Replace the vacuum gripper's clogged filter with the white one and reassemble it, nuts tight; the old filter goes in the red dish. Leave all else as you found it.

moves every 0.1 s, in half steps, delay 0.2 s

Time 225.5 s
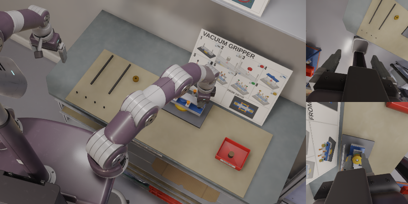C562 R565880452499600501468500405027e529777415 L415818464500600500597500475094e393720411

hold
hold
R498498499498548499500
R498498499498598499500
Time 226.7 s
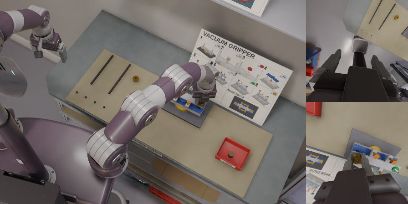C562 R565880452500600500400500499027e528777415 L415818464500600500597500475094e393720411

hold
hold
hold
R498494499500498500500
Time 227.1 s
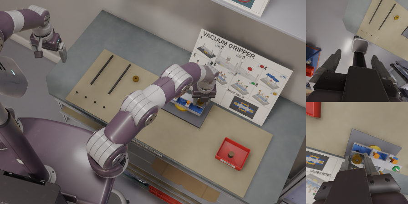C562 R565880452500600500400500500041e528777415 L415818464500600500597500475094e393720411

R498480499500488500500
R493464502500472500500
R470460515500444500500
R441466530500422500500
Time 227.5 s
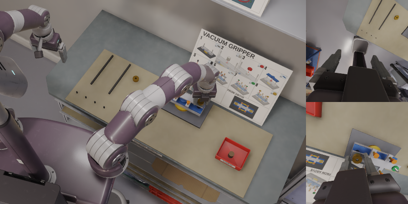C562 R565877452500600500401500490041e528774415 L416818464500600500597500475094e393720411

R420478543500424500500
R409488550500432500500
R405496552499432502500
R405498552499428502500
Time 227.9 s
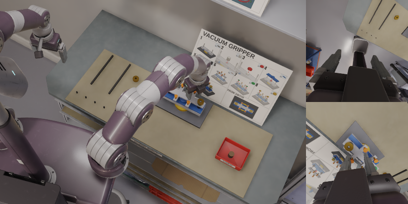C562 R551872460501600500418501443041e518767420 L415818464500600500597500475094e393720411

R406498553502426501500
R406498553502424501500
R405498552499424502500
R405498552499426502500
